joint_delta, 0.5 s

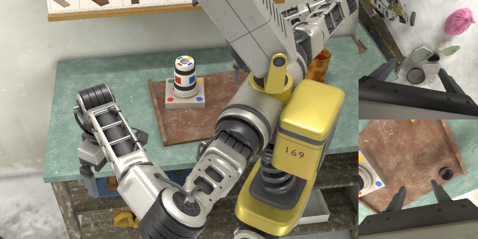R joints 75 103 -104 126 74 -65 -82, 245 -419 149, 1 -1 -100, -95 -33 0, 65. L joints 20 117 3 127 125 -93 33, 270 343 433, 0 0 -100, 0 100 0, 110. Torso joints 481. Base. Camera -193 820 1216, 36 -62 -70, -87 -49 -2

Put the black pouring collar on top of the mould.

R436610347526367673476500 L499500500501499501501500 T501 B500500500
